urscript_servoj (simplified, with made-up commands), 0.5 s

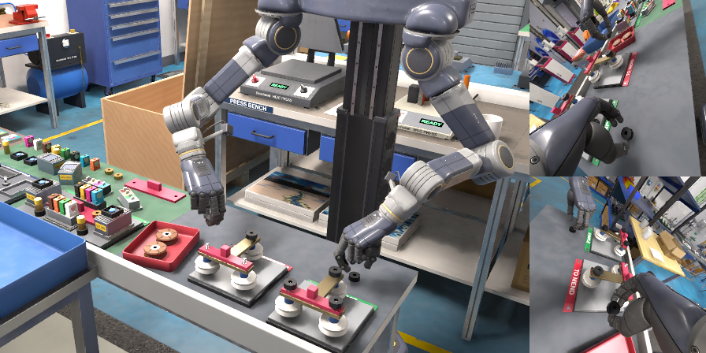R joints 35 50 -64 78 66 -72 -36, 542 -95 116, -1 -1 -100, 45 89 -1, 17, tips 15 30 124, 24 63 125, 7 61 125, -9 41 58, -21 40 52. L joints 88 38 -96 101 61 -65 -40, 419 222 44, 0 0 -100, -65 76 0, 33, tips 15 -23 124, 24 -71 126, 6 -71 125, -10 -40 66, -22 -39 59. Torso joints 647. Base. Camera 1419 594 746, -77 -48 -43, -54 84 3
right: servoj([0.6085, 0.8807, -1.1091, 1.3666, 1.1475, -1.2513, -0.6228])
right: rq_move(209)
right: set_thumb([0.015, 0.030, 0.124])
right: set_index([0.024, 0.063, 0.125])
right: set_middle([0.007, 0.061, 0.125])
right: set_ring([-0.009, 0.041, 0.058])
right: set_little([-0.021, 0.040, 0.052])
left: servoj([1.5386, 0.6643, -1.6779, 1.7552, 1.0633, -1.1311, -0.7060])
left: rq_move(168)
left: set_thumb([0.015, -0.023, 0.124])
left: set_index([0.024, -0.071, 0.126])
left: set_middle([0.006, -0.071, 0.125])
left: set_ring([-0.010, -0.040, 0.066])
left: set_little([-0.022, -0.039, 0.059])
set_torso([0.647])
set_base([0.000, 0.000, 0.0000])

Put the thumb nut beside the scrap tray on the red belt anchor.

right: servoj([0.2948, 1.0755, -0.9921, 0.8966, 1.3377, -1.2380, -0.9429])
right: rq_move(249)
right: set_thumb([0.017, 0.043, 0.120])
right: set_index([0.022, 0.055, 0.123])
right: set_middle([0.006, 0.057, 0.123])
right: set_ring([-0.010, 0.043, 0.056])
right: set_little([-0.021, 0.041, 0.051])
left: servoj([1.5391, 0.6653, -1.6786, 1.7589, 1.0618, -1.1331, -0.7031])
left: set_middle([0.006, -0.071, 0.126])
left: set_little([-0.021, -0.039, 0.059])
set_base([0.000, 0.000, 0.0005])
